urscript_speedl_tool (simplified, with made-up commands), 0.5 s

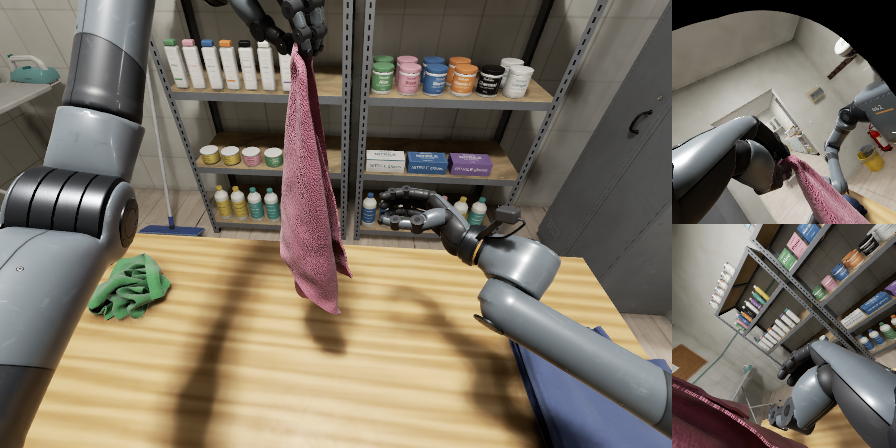R 90 352 425, -99 7 15, 15 6 99, 39, tips 17 19 123, 26 75 125, 6 75 125, -15 75 121. L -43 99 417, 56 76 -34, -66 65 38, 0, tips 16 -45 121, 25 -59 125, 6 -56 124, -13 -51 121. Base. Head 0 42. Camera 1507, 0 67 74, 100 0 0

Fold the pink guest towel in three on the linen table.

right: speedl(in_tool([0.008, 0.002, 0.020, -0.02, 0.02, 0.01]), a=5)
right: rq_move(148)
right: set_thumb([0.000, 0.000, 0.000])
right: set_index([0.000, 0.000, 0.000])
right: set_middle([0.000, 0.000, 0.000])
right: set_ring([0.000, 0.000, 0.000])
left: speedl(in_tool([0.000, 0.000, 0.000, 0.00, 0.00, 0.00]), a=5)
left: rq_move(255)
left: set_thumb([0.000, 0.000, 0.000])
left: set_index([0.000, 0.000, 0.000])
left: set_middle([0.000, 0.000, 0.000])
left: set_ring([0.000, 0.000, 0.000])
set_base([0.000, 0.000, 0.000])
set_head([0.00, 0.00])
